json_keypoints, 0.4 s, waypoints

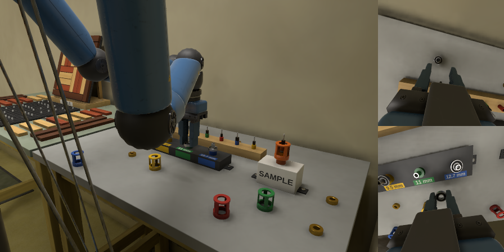R 403 -68 930, -1 0 -100, 0 -100 0, 26. L 668 159 910, 28 0 -96, 6 -100 2, 46. Base. Camera -171 -516 1203, 75 59 -30, 61 -79 0
{"right": {"points": [403.2, -68.1, 1049.8, 402.5, -45.0, 929.8, 402.7, -91.2, 929.9]}, "left": {"points": [633.8, 159.0, 1025.4, 669.7, 125.9, 910.9, 665.7, 191.9, 909.7]}, "base": [0.0, 0.0, 0.000]}

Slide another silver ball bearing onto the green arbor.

{"right": {"points": [458.6, -28.4, 1059.0, 458.3, -18.0, 939.1, 458.4, -38.0, 939.0]}, "left": {"points": [648.9, 167.4, 1003.4, 689.9, 134.9, 890.5, 689.8, 201.1, 890.8]}, "base": [0.1, 0.0, 0.000]}
